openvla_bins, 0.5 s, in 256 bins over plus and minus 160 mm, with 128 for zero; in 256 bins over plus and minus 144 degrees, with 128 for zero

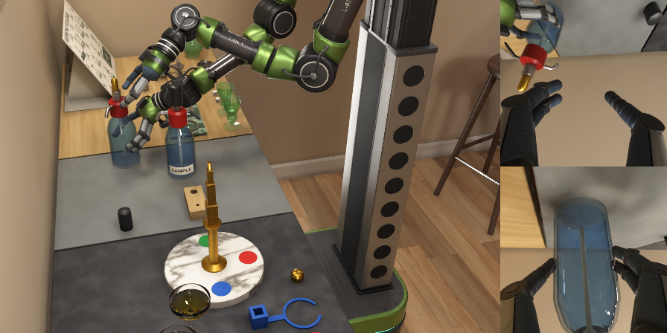R -374 -80 1664, -64 76 -8, 61 45 -65, 76, tips 0 -46 145, 12 47 146, -12 46 146. L -312 -183 1431, -68 60 42, 1 58 -81, 63, tips 0 40 146, 12 -39 147, -12 -40 146. Base. Camera 951, 0 -82 -57

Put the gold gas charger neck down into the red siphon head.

128 128 128 128 128 128 123 128 128 128 128 128 128 128 128 128 142 228 118 127 123 125 128 128 128 128 128 128 128 128 128 128 128 128 128
